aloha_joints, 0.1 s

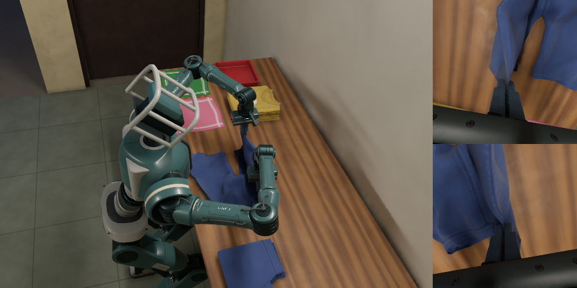R joints 104 34 -98 108 -80 86 -10, 422 -104 91, 3 0 -100, 99 -12 3, 2. L joints 109 44 -98 107 -77 91 -29, 438 177 133, 3 1 -100, -100 2 -3, 2. Torso joints 255. Base. Camera -75 -1051 1384, 21 67 -71, 97 -26 5
[1.908, 0.773, -1.702, 1.869, -1.345, 1.594, -0.504, 0.02, 1.820, 0.592, -1.710, 1.892, -1.403, 1.500, -0.170, 0.02, 0.255, 0.000, 0.000, 0.000]

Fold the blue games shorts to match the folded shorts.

[1.953, 0.808, -1.671, 1.950, -1.309, 1.623, -0.441, 0.00, 1.851, 0.605, -1.690, 1.952, -1.390, 1.520, -0.147, 0.00, 0.255, 0.000, 0.000, 0.000]
